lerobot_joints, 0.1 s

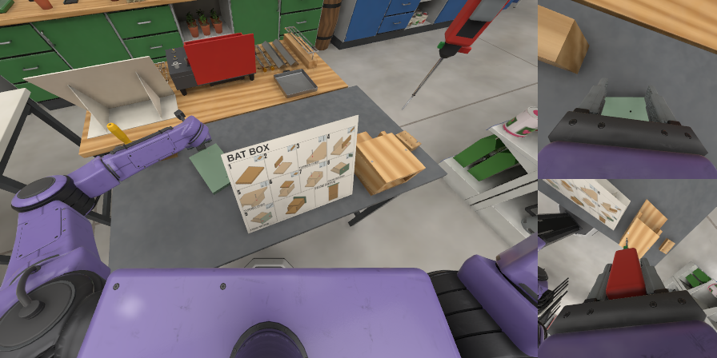R joints 155 25 32 51 78 152 -124, 504 -346 525, -3 -4 -100, 92 -40 -1, 46. L joints 69 50 98 96 14 90 55, 622 291 60, 51 28 -81, 48 -88 0, 66. Torso joints 797. Base. Head 0 60. Camera 117 0 636, 50 0 -87, 0 -100 0
{"right_j1.pos": 154.6, "right_j2.pos": 25.2, "right_j3.pos": 31.7, "right_j4.pos": 51.4, "right_j5.pos": 78.1, "right_j6.pos": 151.5, "right_j7.pos": -124.0, "right_grip.pos": 49, "left_j1.pos": 68.7, "left_j2.pos": 50.2, "left_j3.pos": 97.5, "left_j4.pos": 96.0, "left_j5.pos": 13.7, "left_j6.pos": 89.7, "left_j7.pos": 55.3, "left_grip.pos": 70, "t1.pos": 796.8, "forward.pos": 0.0, "left.pos": 0.0, "turn_left.pos": 0.0, "pan.pos": -0.1, "tilt.pos": 60.3}

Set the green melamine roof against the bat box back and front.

{"right_j1.pos": 154.7, "right_j2.pos": 25.1, "right_j3.pos": 31.6, "right_j4.pos": 51.5, "right_j5.pos": 78.1, "right_j6.pos": 151.6, "right_j7.pos": -124.0, "right_grip.pos": 38, "left_j1.pos": 67.3, "left_j2.pos": 52.3, "left_j3.pos": 98.7, "left_j4.pos": 99.0, "left_j5.pos": 17.7, "left_j6.pos": 82.7, "left_j7.pos": 48.3, "left_grip.pos": 96, "t1.pos": 797.2, "forward.pos": 0.0, "left.pos": 0.0, "turn_left.pos": 0.0, "pan.pos": -0.1, "tilt.pos": 60.2}
